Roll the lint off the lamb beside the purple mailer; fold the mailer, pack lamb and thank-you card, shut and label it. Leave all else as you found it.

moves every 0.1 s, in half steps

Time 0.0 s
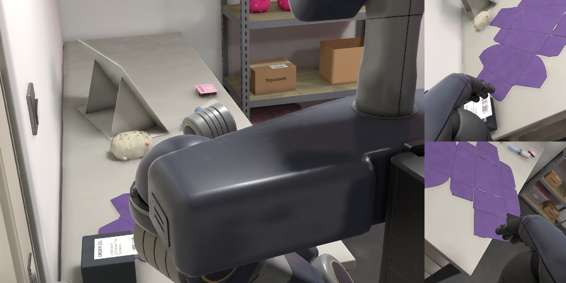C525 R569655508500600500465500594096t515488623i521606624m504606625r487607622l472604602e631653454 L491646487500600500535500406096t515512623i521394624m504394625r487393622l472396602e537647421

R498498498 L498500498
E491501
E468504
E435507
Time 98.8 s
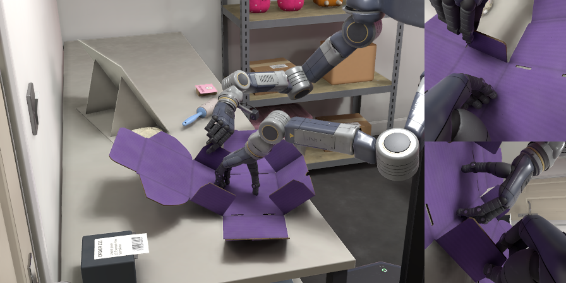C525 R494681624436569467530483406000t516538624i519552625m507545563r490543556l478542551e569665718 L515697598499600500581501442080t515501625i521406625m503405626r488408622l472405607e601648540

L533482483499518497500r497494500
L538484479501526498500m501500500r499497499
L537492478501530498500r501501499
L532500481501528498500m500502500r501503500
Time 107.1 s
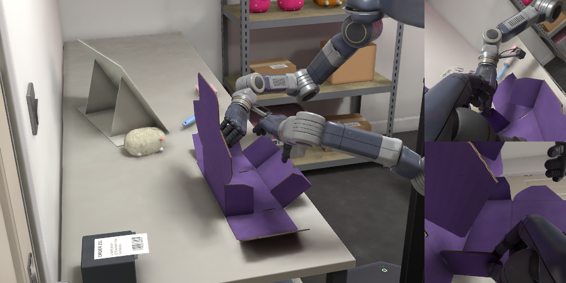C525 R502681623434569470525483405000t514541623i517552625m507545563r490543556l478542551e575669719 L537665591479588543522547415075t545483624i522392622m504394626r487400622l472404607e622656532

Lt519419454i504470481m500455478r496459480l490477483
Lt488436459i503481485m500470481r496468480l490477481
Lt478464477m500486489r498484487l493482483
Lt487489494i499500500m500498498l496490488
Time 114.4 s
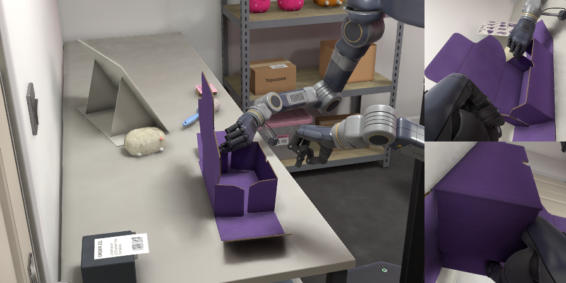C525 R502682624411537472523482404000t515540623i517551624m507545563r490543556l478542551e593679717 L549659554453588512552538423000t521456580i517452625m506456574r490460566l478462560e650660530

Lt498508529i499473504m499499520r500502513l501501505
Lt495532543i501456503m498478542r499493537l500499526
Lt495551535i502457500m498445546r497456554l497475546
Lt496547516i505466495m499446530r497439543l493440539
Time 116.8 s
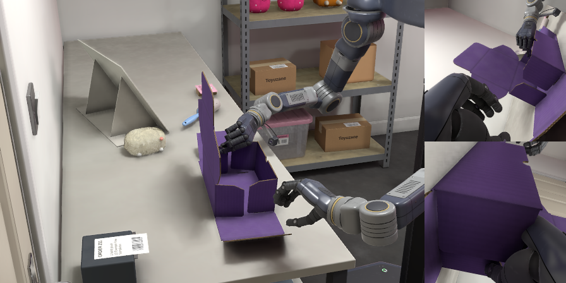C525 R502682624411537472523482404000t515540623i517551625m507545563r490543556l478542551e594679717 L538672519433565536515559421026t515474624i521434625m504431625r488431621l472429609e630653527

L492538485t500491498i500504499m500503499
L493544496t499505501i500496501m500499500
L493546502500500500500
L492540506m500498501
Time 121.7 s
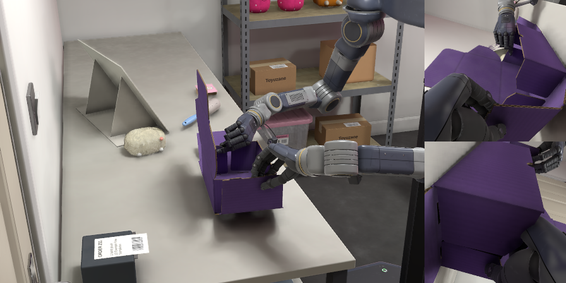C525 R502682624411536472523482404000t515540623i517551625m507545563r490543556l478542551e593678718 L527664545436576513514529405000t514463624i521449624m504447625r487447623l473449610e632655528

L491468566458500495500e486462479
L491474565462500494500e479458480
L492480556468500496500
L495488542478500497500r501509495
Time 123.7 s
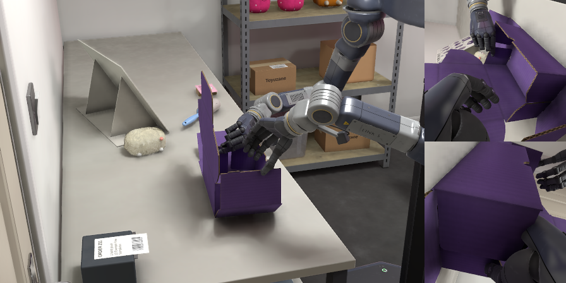C525 R502682624411537472523482404000t515540623i517551625m507545563r490543556l478542551e593679717 L525659558439579490515498401074t516504622i521415625m504415625r487414622l473415610e626644523

Lt499489503i500499500
Lt499489502
Lt500492501
Lt500494500
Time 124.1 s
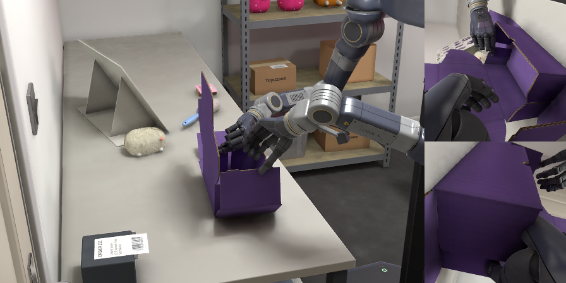C525 R502682624411537472523482404000t515540624i517551624m507545563r490543556l478542551e594679717 L525659558439579490515498401064t515493625i521414625m504414625r487413622l473412609e626644523

L511488499t500496500
L524470497
L532460494t499500500
L533460494t500501500
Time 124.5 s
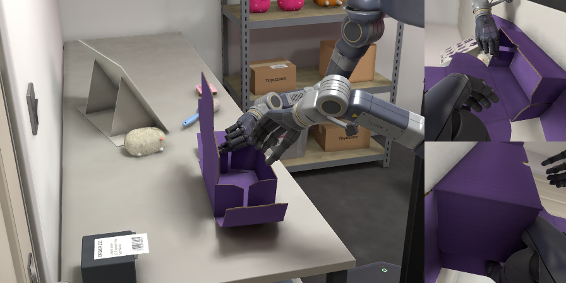C525 R502682624411537472523482404000t515540624i517551624m507545563r490543556l478542551e594679717 L531652557439579490515498401061t515490624i521414625m504414625r487413622l473412609e629643522

L522472497t500502500
L509488499e506488494
hold
hold
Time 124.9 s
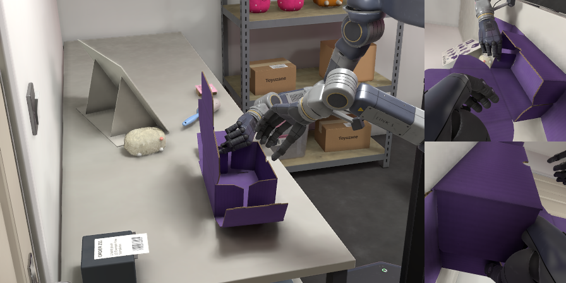C525 R502682624411537472523482404000t515540624i517551624m507545563r490543556l478542551e594679717 L533650556439579490515498401063t515492624i521414625m504414625r487413622l473412609e631641520

hold
hold
L500500500
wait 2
L500506481514492496500
L500512460527486494500
L501514452532484494500
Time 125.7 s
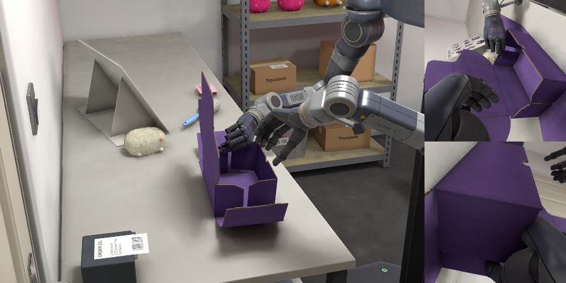C525 R502682624411537472523482404000t515540624i517551624m507545563r490543556l478542551e594679717 L533651552442581495520508402063t515492624i521414625m504414625r487413622l473412609e633644521

L502514454532484494500
L502514454532486494500
L502516454530486491500
L500516454530484491500e507512504
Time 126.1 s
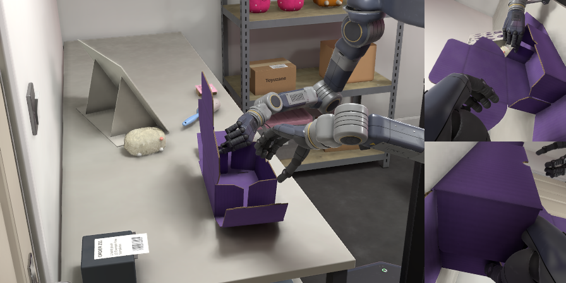C525 R502682624411537472523482404000t515540624i517551624m507545563r490543556l478542551e594679717 L533655542446584509532530410063t515492624i521414625m504414625r487413622l473412609e635649523

L500516456532484494500e507510504
L502514454532484494500
L502514454530484493500
L502516456530484493500
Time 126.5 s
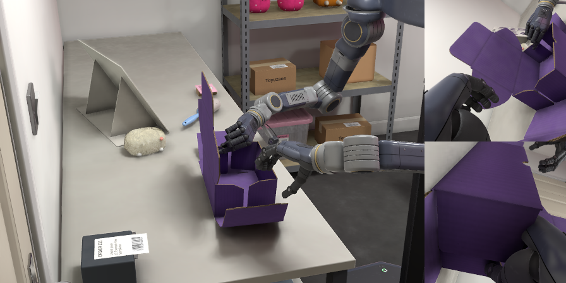C525 R502682624411537472523482404000t515540624i517551624m507545563r490543556l478542551e594679717 L534658532449583523544548424063t515492624i521414625m504414625r487413622l473412609e636651525

L500518456532484494500
L500520456532484494500
L502522456530486493500
L499536458530486493500
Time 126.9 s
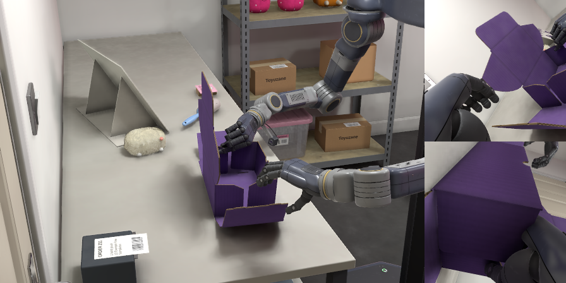C525 R502682624411537472523482404000t515540624i517551624m507545563r490543556l478542551e594679717 L534663522450578537555562444063t515492624i521414625m504414625r487413622l473412609e634653526

L495554463529486495500
L492570474526488498500e479510512
L492580485523492501500e475510513
L494582498518494502500e469512517
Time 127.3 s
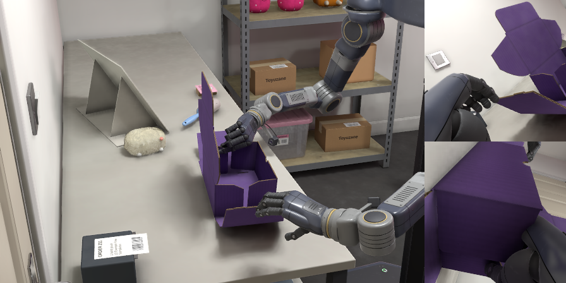C525 R502682624411537472523482404000t515540624i517551624m507545563r490543556l478542551e594679717 L532677516447570548560571463063t515492624i521414625m504414625r487413622l473412609e630656529

L496572513515498501500e470514520
L493542542508502502500e491524522
L489512566504506506500e511534525
L486494575501512509500e505526523
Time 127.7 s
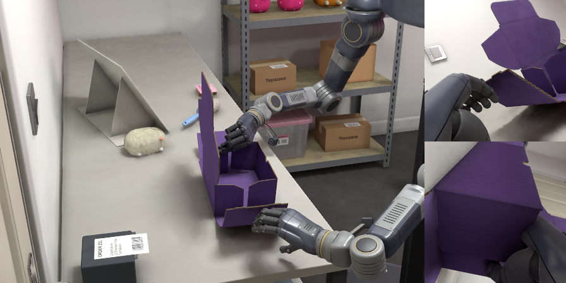C525 R502682624411537472523482404000t515540624i517551624m507545563r490543556l478542551e594679717 L531687522446565554559574468063t515492624i521414625m504414625r487413622l473412609e628661534

L483486577500518513500e490514518
L482480580498526512500
L481476582496534511500
L481470578491538516500
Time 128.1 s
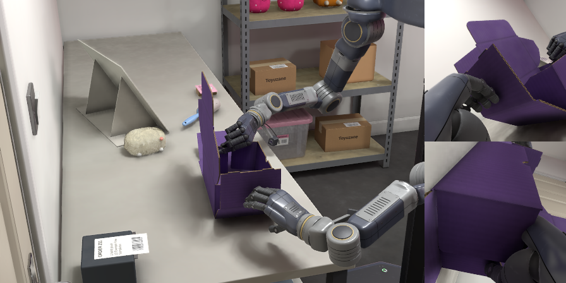C525 R502682624411537472523482404000t515540624i517551624m507545563r490543556l478542551e594679717 L527683542452561563544579457063t515492624i521415625m504414625r487413622l473412609e622662537

L478470573484540516500
L477472570482538511500
L476474568477532505500
L478480562472528501500e458460499
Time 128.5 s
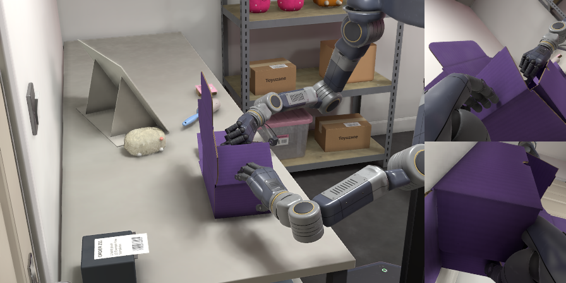C525 R502682624411537472523482404000t515540624i517551624m507545563r490543556l478542551e594679717 L523678555463564567524576440062t515492624i521415625m504414625r487413622l473412609e610654538

L479486558466524500500
L483494553465516497500
L488500549466510495500i501498500
L493506542472506497500
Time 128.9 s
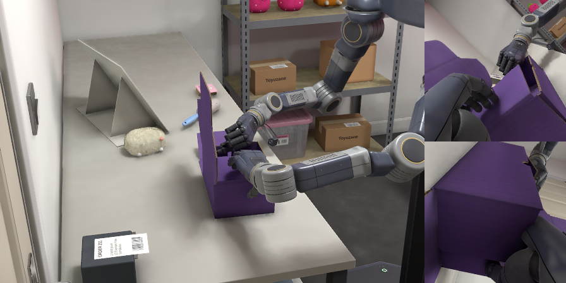C525 R502682624411536472523482404000t515540624i517551624m507545563r490543556l478542551e594679717 L519676568475582552513556418063t515492624i521414625m504414625r487413622l473412609e605648537

L496510532477502499500
L498508518486500498500
hold
hold
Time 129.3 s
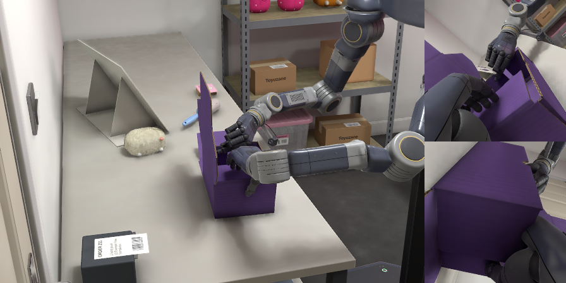C525 R502682624411536472523482404000t515540624i517551624m507545563r490543556l478542551e594679717 L518678572477587543513547412063t515492624i522414625m504414625r487413622l473412609e604648537

Li499500500
L501500503497500501500t500496500m500504500r500504500l500505500
L500504506484500499500t500495500m500505500l500506500
L499510510470500496500m500501500r500505500
L499512510466500495500t500496500m500499500r500505500l500505500
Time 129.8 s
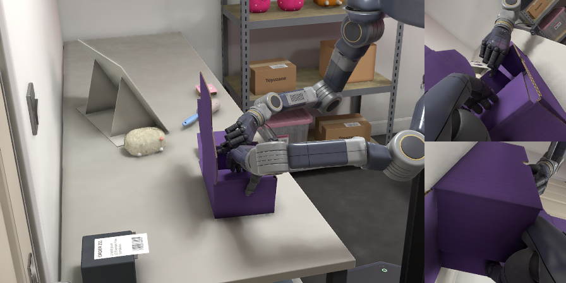C525 R502682624411536472523482404000t515540624i517551624m507545563r490543556l478542551e594679717 L518679572478592532513536408058t515488624i521414625m504417625r487417622l473418609e605647536

L499514508466500495500t500494500i500504500m500502500l500501500e493472489
L500516506468500496500t500494500e492474491
L501516503472500495500i500504500m500504500
L501518503476500496500t501494499i500504500m500504500r500502500l500502500
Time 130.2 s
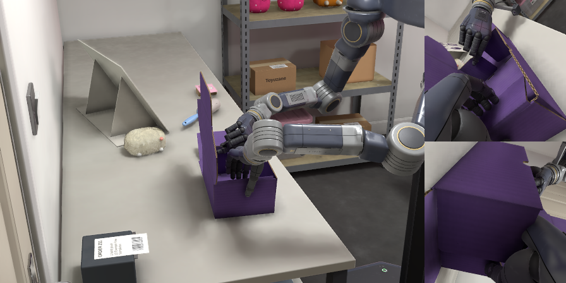C525 R502682624411536472523482404000t515540624i517551624m507545563r490543556l478542551e594679717 L518682572481597512514515402052t515485625i521417625m504418625r487421622l473419609e603642534

L500520500480500498500t501494499i500504500m500504500r500503500l500503500
L501520498486500498500m500504500r500504499l500504500
L501518496490500499500t500494500i500504500m500504500r500504499l500503500
L502518494t500493500i500504500m500504500r500503500l500503500
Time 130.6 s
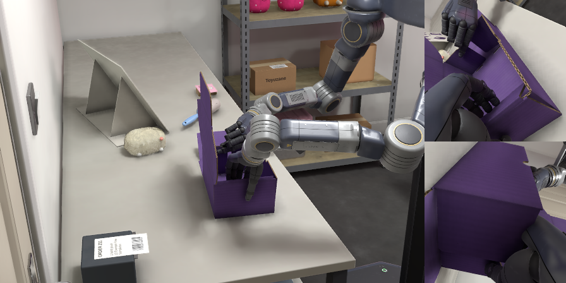C525 R502682624411536472523482404000t515540624i517551624m507545563r490543556l478542551e594679717 L518686571483599498515500401042t515479624i520421625m504423625r487425621l473423609e602641535

L502518494i500504500r500503500l500503500
L502516494t500493499i500505500m500504500r500503500l500504500
L502514494t500492498i500506499m500505499r500504500l500504500
L502514494t501492498i500506499m500505499r500504500
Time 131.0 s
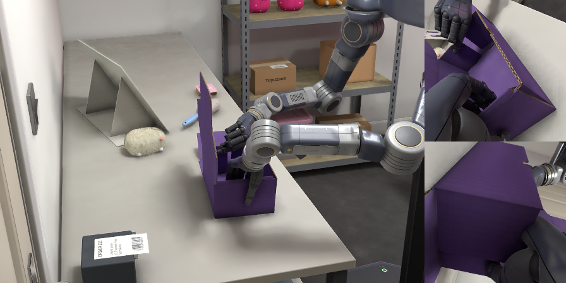C525 R502682624411536472523482404000t515540624i517551624m507545563r490543556l478542551e594679717 L518689570483598497514500401032t515474623i520426625m504427625r487429621l473427609e603642535

L502514492t501491498i501506499m501505499l500503500
L502512492i500506500r500502500
L503512490501500498500t501491499i500506500m500505500r500502500
L505510485508500501500t501491498i500507499m500505499r500503499l500501500
